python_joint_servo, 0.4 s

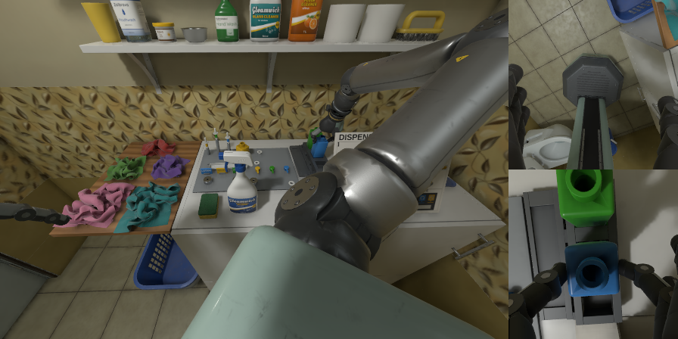R joints 40 136 -77 98 -42 17 -141, 149 -808 976, 17 -30 -94, -85 -53 1, 44, tips 0 -32 145, 23 80 145, 0 29 146, -23 78 145. L joints 143 10 -117 96 -69 50 -98, 485 29 1132, 0 0 -100, 0 -100 0, 126, tips 0 76 145, 23 -74 147, 0 -74 147, -23 -74 147. Torso joints 673. Base. Head -61 42. Camera 93 -76 1406, 36 -64 -68, -87 -49 0
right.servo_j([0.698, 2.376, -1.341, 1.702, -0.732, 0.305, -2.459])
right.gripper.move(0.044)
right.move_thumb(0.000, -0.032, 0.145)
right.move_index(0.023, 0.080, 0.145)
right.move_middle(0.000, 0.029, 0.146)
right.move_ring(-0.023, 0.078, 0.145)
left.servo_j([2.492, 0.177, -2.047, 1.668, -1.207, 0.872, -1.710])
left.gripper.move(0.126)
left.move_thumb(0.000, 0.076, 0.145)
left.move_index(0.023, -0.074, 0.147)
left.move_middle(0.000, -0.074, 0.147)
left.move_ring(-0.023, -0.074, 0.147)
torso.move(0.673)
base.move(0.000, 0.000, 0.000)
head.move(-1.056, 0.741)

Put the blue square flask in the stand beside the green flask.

right.servo_j([0.712, 2.368, -1.347, 1.701, -0.738, 0.294, -2.465])
right.gripper.move(0.029)
right.move_thumb(0.000, -0.016, 0.141)
right.move_index(0.023, 0.079, 0.145)
right.move_middle(0.000, 0.005, 0.138)
left.servo_j([2.494, 0.176, -2.048, 1.666, -1.208, 0.875, -1.713])
torso.move(0.672)
